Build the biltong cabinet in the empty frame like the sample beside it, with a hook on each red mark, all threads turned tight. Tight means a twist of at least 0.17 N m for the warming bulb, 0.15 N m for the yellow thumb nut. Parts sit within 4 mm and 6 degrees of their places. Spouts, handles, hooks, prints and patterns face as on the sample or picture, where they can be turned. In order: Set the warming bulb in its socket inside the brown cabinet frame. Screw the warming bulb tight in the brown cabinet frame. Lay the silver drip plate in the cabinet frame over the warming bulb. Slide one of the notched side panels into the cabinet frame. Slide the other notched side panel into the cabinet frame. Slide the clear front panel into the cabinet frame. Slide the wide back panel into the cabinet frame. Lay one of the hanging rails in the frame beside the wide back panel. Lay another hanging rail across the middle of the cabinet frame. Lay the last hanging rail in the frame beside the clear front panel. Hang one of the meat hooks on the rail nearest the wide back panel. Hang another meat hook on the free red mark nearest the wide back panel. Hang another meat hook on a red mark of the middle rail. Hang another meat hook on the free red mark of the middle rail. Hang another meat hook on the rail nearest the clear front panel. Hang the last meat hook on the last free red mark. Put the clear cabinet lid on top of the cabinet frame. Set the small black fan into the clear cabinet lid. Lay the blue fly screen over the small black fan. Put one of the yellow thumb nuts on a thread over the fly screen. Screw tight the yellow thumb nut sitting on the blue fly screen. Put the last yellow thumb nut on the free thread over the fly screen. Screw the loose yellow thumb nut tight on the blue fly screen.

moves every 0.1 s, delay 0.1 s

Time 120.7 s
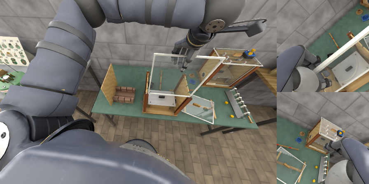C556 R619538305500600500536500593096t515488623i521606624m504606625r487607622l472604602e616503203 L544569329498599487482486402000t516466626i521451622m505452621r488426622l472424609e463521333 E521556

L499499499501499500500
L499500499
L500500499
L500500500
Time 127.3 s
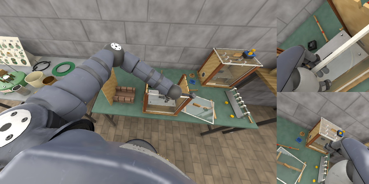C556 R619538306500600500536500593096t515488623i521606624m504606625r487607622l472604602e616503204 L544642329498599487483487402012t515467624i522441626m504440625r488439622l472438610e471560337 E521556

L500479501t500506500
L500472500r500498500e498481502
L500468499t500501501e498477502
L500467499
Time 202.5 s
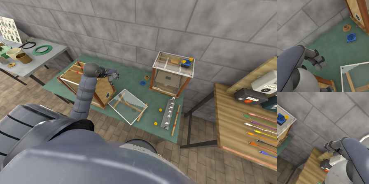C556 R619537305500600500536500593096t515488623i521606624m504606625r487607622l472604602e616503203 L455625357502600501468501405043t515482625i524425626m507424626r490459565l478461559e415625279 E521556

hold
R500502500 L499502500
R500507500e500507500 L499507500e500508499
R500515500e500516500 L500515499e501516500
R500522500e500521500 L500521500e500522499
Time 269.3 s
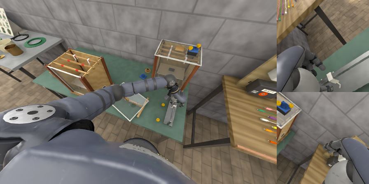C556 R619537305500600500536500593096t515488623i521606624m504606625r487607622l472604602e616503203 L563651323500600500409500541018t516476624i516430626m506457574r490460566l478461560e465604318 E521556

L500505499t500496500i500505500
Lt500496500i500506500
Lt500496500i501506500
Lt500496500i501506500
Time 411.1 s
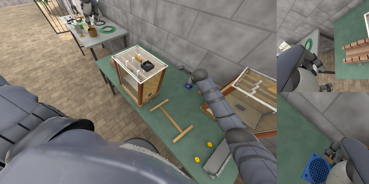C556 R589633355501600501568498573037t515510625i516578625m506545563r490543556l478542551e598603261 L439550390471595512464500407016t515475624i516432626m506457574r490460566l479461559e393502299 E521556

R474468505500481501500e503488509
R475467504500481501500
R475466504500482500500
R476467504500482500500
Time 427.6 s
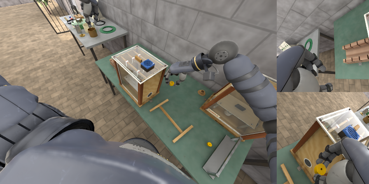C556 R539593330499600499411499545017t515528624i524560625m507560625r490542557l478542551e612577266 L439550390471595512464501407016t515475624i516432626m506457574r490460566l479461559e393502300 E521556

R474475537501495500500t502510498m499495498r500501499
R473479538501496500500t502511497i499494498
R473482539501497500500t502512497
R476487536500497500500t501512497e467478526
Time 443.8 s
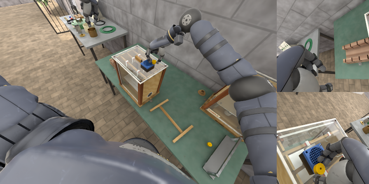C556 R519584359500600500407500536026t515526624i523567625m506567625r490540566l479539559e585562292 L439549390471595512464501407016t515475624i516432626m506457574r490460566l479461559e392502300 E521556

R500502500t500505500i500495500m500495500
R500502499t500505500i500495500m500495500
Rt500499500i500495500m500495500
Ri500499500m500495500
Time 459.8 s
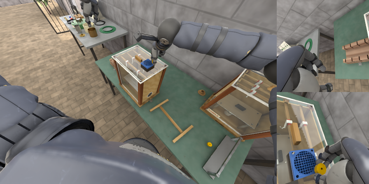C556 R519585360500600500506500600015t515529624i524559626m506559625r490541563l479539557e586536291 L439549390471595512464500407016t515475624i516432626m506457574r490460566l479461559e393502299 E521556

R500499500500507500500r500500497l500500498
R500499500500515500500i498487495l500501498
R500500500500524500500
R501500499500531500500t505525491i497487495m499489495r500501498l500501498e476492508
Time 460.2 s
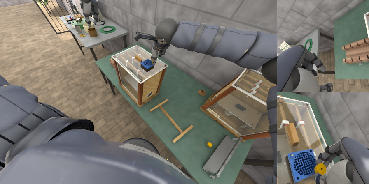C556 R519585360500600500517500599015t513529624i524559626m507560625r490541559l479540554e584536292 L439549390471595512464500407016t515475624i516432626m506457574r490460566l479461559e393502299 E521556

R501499499500534499500t507528490i496486495m499487494l500501498
R502499499500535499500t510530488i496485494m499484492r500501498
R501499499500535500500t513532487i497484494l500501499
R501499499500535500500t516532487m498483492r499501499
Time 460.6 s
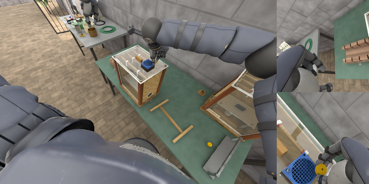C556 R519585360500600500560500580014t507530623i524557625m507560625r490541557l478541552e573534295 L439550390471595512464500407016t515475624i516432626m506457574r490460566l479461559e393502299 E521556

R500499499500535500500t518532487e467502506
R500499499500534500500t521532487i496488495m497482491r499501499
R500499500500528500500t522531487i495486494m498485492
R500499500499520500500t514530488i494484493m498484492
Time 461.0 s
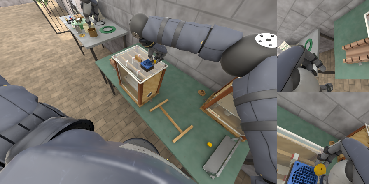C556 R519585359500600500592500540009t503533622i526556625m507558625r490542556l478542551e559535299 L439549390471595512464500407016t515475624i516432626m506457574r490460566l479461559e393502300 E521556

R499499501499511500500
Rt513528489i495480492m500489495
hold
hold
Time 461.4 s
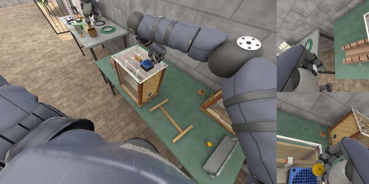C556 R520585359500600500598500521000t503539621i523558626m506551622r490543556l478542551e553537300 L439549390471595512464501407016t515475624i516432626m506457574r490460566l479461559e392502300 E521556

R499500501500500500500
Rt514525489i497478491m498489495
hold
hold
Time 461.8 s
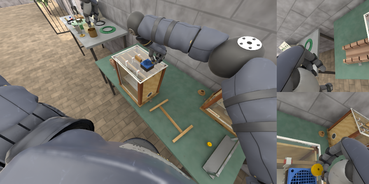C556 R521585359501600500598499520000t505541621i522557626m505551622r490543556l478542551e554537300 L439549390471595512464501407016t515475624i516432626m506457574r490460566l479461559e392502300 E521556

R495500504500500501500t513525490
R494500505500502502500t513519493i495485494m503494496r500500501l500499501
R494500504501503502500t512502500i498499498m504506500r501497503l500500503
R494500504501504501500t510487502i500510499m502516502r500498506l501498507
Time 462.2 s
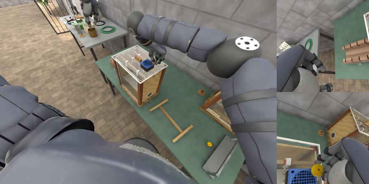C556 R520585359501600499598500517000t503540621i525556626m502550623r490543556l478542551e552537300 L439549390471595512464501407016t515475624i516432626m506457574r490460566l479461559e392502300 E521556

R495500504500504500500t509484503i501513500m500518503r500499508l501498505
R496500504500504500500t511482503i500510499m501513502l500499503
Rt512488502i499505500r500500504l500500502
Rt504497501i499500500m502501500 L501500501
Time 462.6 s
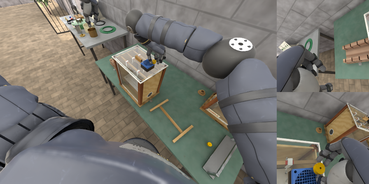C556 R519585359500600500599500510028t512526624i525569626m505568625r490540564l478539557e550538300 L439549390471595512464501407016t515475624i516432626m506457574r490460566l479461559e393502300 E521556

R502500499500500501500t500502501i499499500 L503499499
Rt498504500l501500501
R501500500500498500500
R500500500500490500500
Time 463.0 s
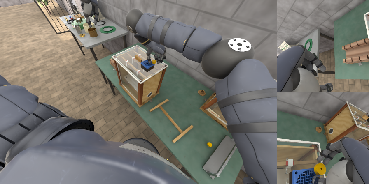C556 R519585359500600500600500510030t515524625i524569625m507569625r490540566l478540559e550538300 L439549390471595512464501407016t515475624i516432626m506457574r490460566l479461559e393502300 E521556

R501500500501480500500
R502499500501468501500
R502499500500458501500e540490494 L501499499
R501499500500454500500
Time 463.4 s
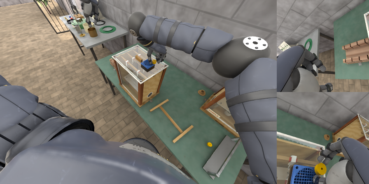C556 R520585359500600500593500537029t515525624i523569625m507569625r490540566l479540559e559536299 L439550390471595512464500407016t515475624i516432626m506457574r490460566l479461559e393502299 E521556

R500500500500455500500
R499500500500463500500 L499500500
R499500500500473500500e523500493 L499500500
R499500500500486500500
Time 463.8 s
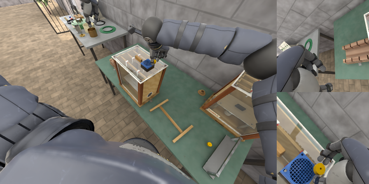C556 R520585360500600500552500585029t515525624i523569625m507569625r490540566l479540559e576535295 L439549390471595512464501407016t515475624i516432626m506457574r490460566l479461559e393502300 E521556

hold
hold
hold
Rt500504500i500496500m500496500
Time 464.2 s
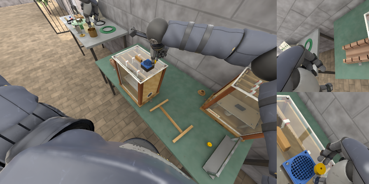C556 R519585360500600500541500591029t515525624i523569625m507569625r490540566l479540559e579535294 L439550390471595512464501407016t515475624i516432626m506457574r490460566l479461559e393502300 E521556

Ri500495500m500495500
Rt500504500i500495500m500495500
Rt500499500i500495500m500495500
Ri500495500m500495500
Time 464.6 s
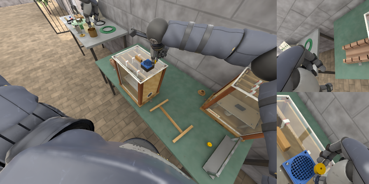C556 R520585360500600500541500591022t515527625i523564625m507564625r490540566l479540559e578535294 L439550390471595512464501407016t515475624i516432626m506457574r490460566l479461559e393502300 E521556

Ri500495500m500495500
Ri500500499m500494500
Rt500502500i500499500m500499500
Rt501514497i499493498m499495497r500500499l500500499
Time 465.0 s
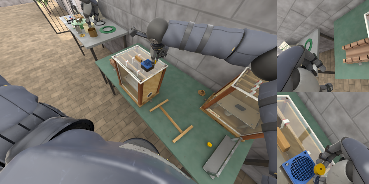C556 R520585360500600500542500591020t515525625i524561625m507559626r490540566l479540559e578535294 L439550390471595512464500407016t515475624i516432626m506457574r490460566l479461559e393502299 E521556

Rt502524493i498488497m499490495r500500497l500500497
Rt502520494i498489496m499490495
Rt503522493i498488496m499489495r500500497
Rr500500497l501501498
Rl501501498
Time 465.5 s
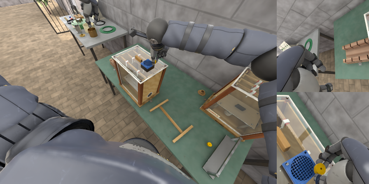C556 R520585360500600500541500591016t514528624i524560626m506558625r490540563l479540556e578535294 L439550390471595512464500407016t515475624i516432626m506457574r490460566l479461559e393502300 E521556

Rm500490495r500500497l501501498
Ri498488495r500500497l500500498
hold
R500500499500504500500r500501497l500500498
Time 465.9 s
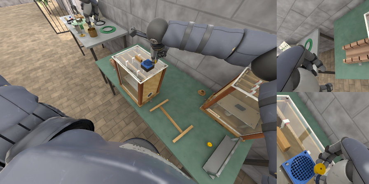C556 R520585360500600500541500591015t515528624i524559625m507558625r490540559l479541553e578535294 L439550390471595512464500407016t515475624i516432626m506457574r490460566l479461559e393502300 E521556

R500500499500509500500
R500500499500515500500
R500499499500520500500t504525491i497487495m499488494r500501499l500501499
R500500499500522500500t506528489i497486494m498486493
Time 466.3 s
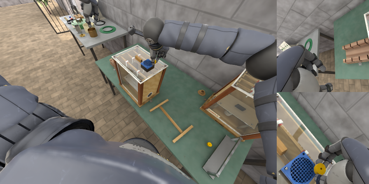C556 R520585360500600500556500583015t512529624i524559625m507559625r490541557l479541552e576535295 L439550390471595512464500407016t515475624i516432626m506457574r490460566l479461559e393502299 E521556

R501500499500522500500t509531488i497485494m498484492r500501499
R501499499500518500500r499502499e484498503
R501499500500513500500t512530488i496485494m500486493
L501499500
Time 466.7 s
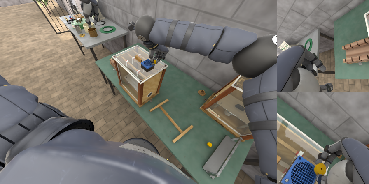C556 R520585359499600500577501564013t510530624i525558625m505558625r490543556l478542551e568535297 L439550390471595512464500407016t515475624i516432626m506457574r490460566l479461559e393502300 E521556

hold
R501499500500501500500
Rt513530487i496484493m499485492
hold
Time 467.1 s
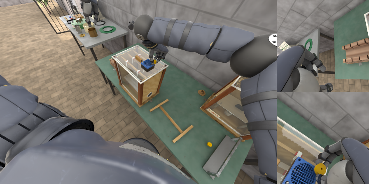C556 R520585359499600500579500561014t511530624i525558625m506559625r490543556l478542551e566535297 L439549390471595512464501407016t515475624i516432626m506457574r490460566l479461559e393502300 E521556

hold
R501499500500503500500 L500500499
R501499500500508500500
R501499500500512500500
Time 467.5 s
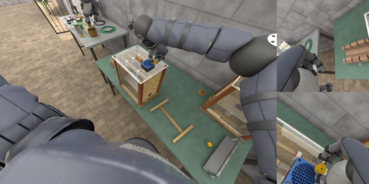C556 R520585359499600500581500559013t514530624i525558625m505558625r490543556l478542551e566535297 L439549390471595512464500407016t515475624i516432626m506457574r490460566l479461559e393502300 E521556

R500500499500515500500
R501500499500514500500
R501499499500510500500
R502499499500506500500
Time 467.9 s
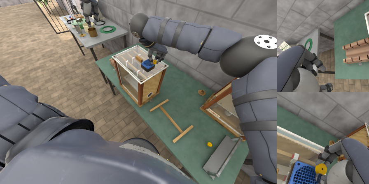C556 R520585359500600500590500543013t512530623i524557624m505560625r490543556l478542551e561536298 L439550390471595512464500407016t515475624i516432626m506457574r490460566l479461559e393502299 E521556

Rt513529488m500483491
L502499499
hold
Rt514530487
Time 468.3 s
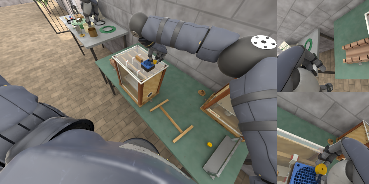C556 R520585359500600500591500541013t511530623i525557624m506560625r490543556l478542551e560536298 L439550390471595512464500407016t515475624i516432626m506457574r490460566l479461559e393502299 E521556

R501499499500503500500
R501499499500506500500
R501499499500509500500t515530487i496485493
R501499499500511500500
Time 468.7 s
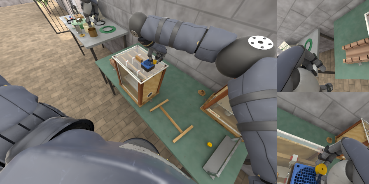C556 R520585359500600500593500536013t511530623i525557624m506560625r490543556l478542551e559536299 L439550390471595512464500407016t515475624i516432626m506457574r490460566l479461559e393502299 E521556

R501499499500510500500
R501499498500508500500
Rt517530487
L500499499
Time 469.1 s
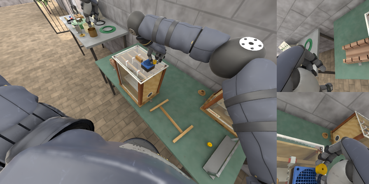C556 R520585359500600500597500525014t511530623i525556624m506561625r490543556l478542551e555537299 L439550390471595512464500407016t515475624i516432626m506457574r490460566l479461559e393502299 E521556

hold
hold
R501499499500503500500
R501499499500506500500
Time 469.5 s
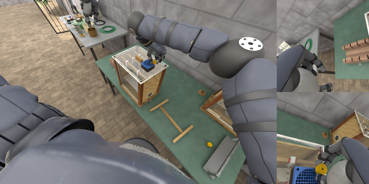C556 R520585359500600500597500525014t512530623i525556624m506560625r490543556l478542551e555537299 L439550390471595512464500407016t515475624i516432626m506457574r490460566l479461559e393502299 E521556

R501499499500509501500t518531487i495484493m499482490
R501499499500510500500
R501500498500509500500e491497500
R500499496500507500500t495524489i499488495m502484493
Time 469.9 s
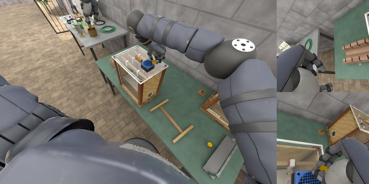C556 R520586360500600500599500513000t529545619i521552623m503556623r490543556l478542551e552538299 L439550390471595512464500407016t515475624i516432626m506457574r490460566l479461559e393502299 E521556

Rt489510496m502488495
R494497496500501500500m501490496
R494499498t490508497i499489496m500490496
Rt490509496i499488495m500489495
